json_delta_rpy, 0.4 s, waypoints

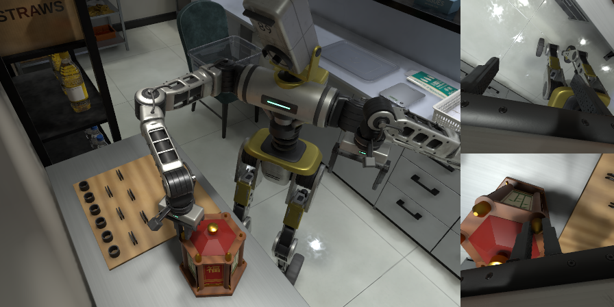R 519 -85 209, 0 0 -100, 4 -100 0, 17. L 220 271 354, 0 0 -100, 0 -100 0, 110. Base. Camera 925 259 1010, -65 -33 -69, -48 88 3

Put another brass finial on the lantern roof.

{"right": {"position": {"x": 0.0, "y": -0.1, "z": -5.0}, "grip": 0.30}, "left": {"position": {"x": -0.2, "y": -0.1, "z": -0.2}}, "base": {"forward": -0.1, "left": 0.0, "turn_left": 0.0}}
